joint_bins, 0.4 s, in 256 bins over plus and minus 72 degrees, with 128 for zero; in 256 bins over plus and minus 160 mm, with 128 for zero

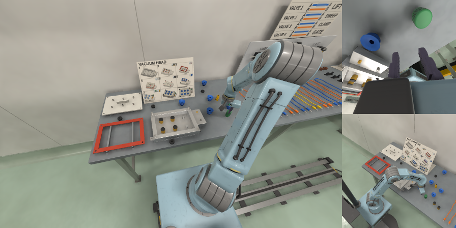R joints 46 28 15 109 -23 51 -2, 448 -267 89, 0 0 -100, -59 -80 0, 39. Torso joints 500. Base. Camera 17 168 625, 65 -14 -75, -21 -98 0

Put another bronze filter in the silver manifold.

136 140 122 103 127 142 118 137 128 128 128 128
